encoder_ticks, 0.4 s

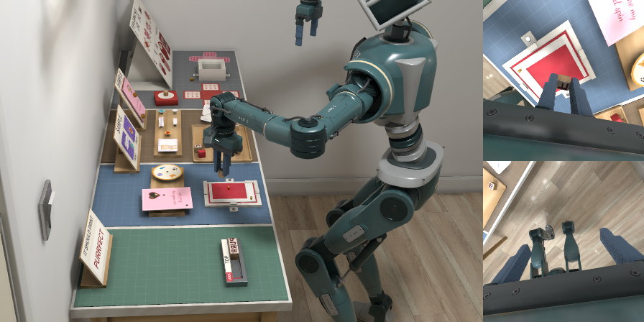R joints 122 42 -93 108 -61 100 -112, 382 -153 304, 0 0 -100, 0 -100 0, 110. L joints 116 91 -120 111 88 -86 101, 352 455 89, 0 0 -100, 99 -16 0, 21. Torso joints 349. Base. Camera -454 1845 1069, 41 -76 -51, -87 -49 4
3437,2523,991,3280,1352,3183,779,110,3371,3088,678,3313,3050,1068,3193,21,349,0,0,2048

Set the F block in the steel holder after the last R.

3436,2523,990,3282,1350,3182,780,110,3418,3265,708,3277,2983,975,3171,11,350,0,0,2048
